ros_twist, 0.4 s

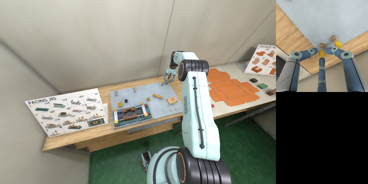R 612 -260 84, 0 -1 -100, 90 44 0, 27, tips 0 -22 147, 19 11 147, -18 11 147. Base. Camera 44 192 734, 59 -15 -79, -24 -97 0

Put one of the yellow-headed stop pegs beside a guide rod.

twist: {linear: {x: -0.001, y: 0.000, z: -0.008}, angular: {x: 0.00, y: 0.00, z: 0.00}}
gripper: {position: 0.026}
thumb: {thumb_x: 0.000, thumb_y: 0.006, thumb_z: 0.001}
index: {index_x: -0.006, index_y: -0.004, index_z: 0.000}
middle: {middle_x: 0.005, middle_y: -0.002, middle_z: 0.001}
cmd_vel: {linear: {x: 0.000, y: 0.000}, angular: {z: 0.000}}
